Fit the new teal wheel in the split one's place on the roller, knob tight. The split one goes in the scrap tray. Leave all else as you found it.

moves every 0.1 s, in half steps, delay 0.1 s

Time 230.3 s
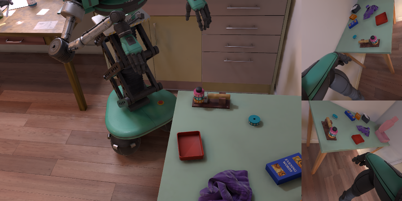C543 R464716542499600501551501414096t515488623i521606624m504606625r487607622l472604602e375704566 L531694581499600501449499586096t515512623i521394624m504394625r488393622l472396602e564678669

hold
B501500500
B505500499
B510501497
B516502496
B521502495
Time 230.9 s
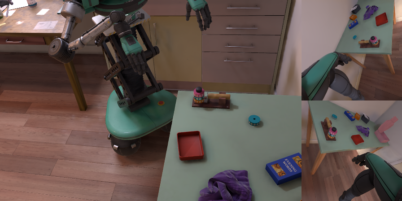C543 R465716540499600500550501414096t515488623i521606624m504606625r487607622l472604602e377704563 L532694579499600500450499586096t515512623i521394624m504394625r488393622l472396602e566678665

B525502494
B528502493
B532502492
B535503492
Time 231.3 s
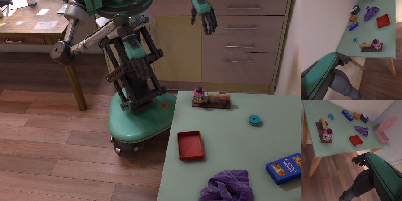C543 R469716530499600500549501413096t515488623i521606624m504606625r487607622l472604602e382704555 L537694568499600500451499587096t515512623i521394624m504394625r488393622l472396602e573678652

B538503491
B540503490
B541503490
B541504490
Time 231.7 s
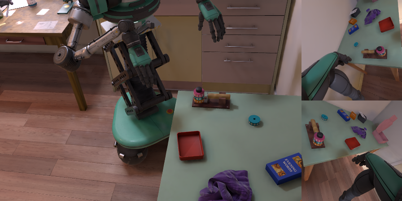C543 R476716513499600501546501411096t515488623i521606624m504606625r487607622l472604602e388704542 L545694549499600501454499589096t515512623i521394624m504394625r488393622l472396602e582678634

B541503490
B541503490
B540503491
B537503491
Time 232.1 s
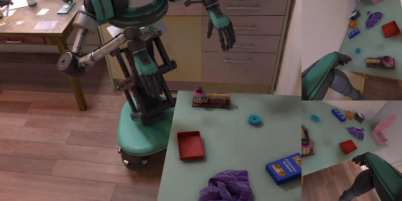C543 R481716499499600501544501410096t515488623i521606624m504606625r487607622l472604602e395704529 L551694533499600501456499590096t515512623i521394624m504394625r488393622l472396602e592678616

B534503492
R499498502 B531503492
B528502493
B523501494
